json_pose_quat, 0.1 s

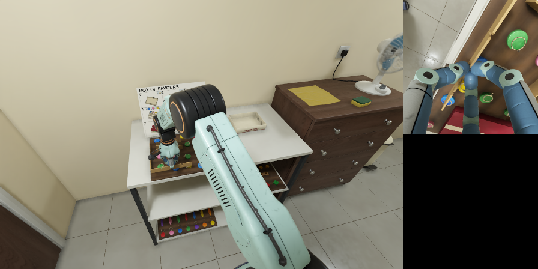R 591 -78 87, 0 0 -100, 92 -40 0, 2, tips 0 -11 147, 7 4 147, -7 4 147. Base. Camera 36 159 779, 61 -46 -65, -60 -80 0
{"arm": {"position": [0.591, -0.078, 0.087], "rotation": [0.001, 0.836, 0.548, -0.002], "gripper": 0.002, "thumb": [0.000, -0.011, 0.147], "index": [0.007, 0.004, 0.147], "middle": [-0.007, 0.004, 0.147]}, "base": [0.000, 0.000, 0.000]}

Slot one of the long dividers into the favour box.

{"arm": {"position": [0.591, -0.078, 0.117], "rotation": [0.000, 0.836, 0.549, -0.003], "gripper": 0.001, "thumb": [0.000, 0.006, 0.138], "index": [-0.011, -0.006, 0.134], "middle": [0.011, -0.006, 0.134]}}
